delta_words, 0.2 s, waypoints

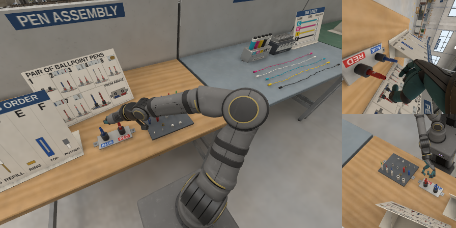R -248 488 422, -34 64 69, -90 0 -44, 14, tips 14 21 91, 14 58 92, 5 37 62. Base. Camera 615, 0 74 67, 100 0 0

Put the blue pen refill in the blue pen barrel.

R up 2 away 1 tipaway 0 open 1t500500500i499500500m500500500 B500500500
